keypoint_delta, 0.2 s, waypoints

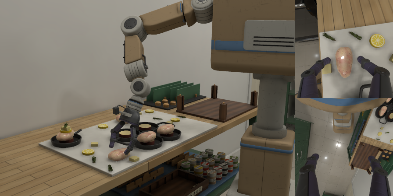R 565 8 1549, 0 100 0, -90 0 43, 126, tips 0 -74 146, 0 74 147. L -102 491 1223, -33 89 -31, -68 0 73, 70, tips 0 44 146, 0 -43 146. Base. Camera 544, 0 24 97, 100 0 0

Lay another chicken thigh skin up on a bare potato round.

R500500500500500500500500500 L501508501505501494496501504t500494500i500506500 B500500500
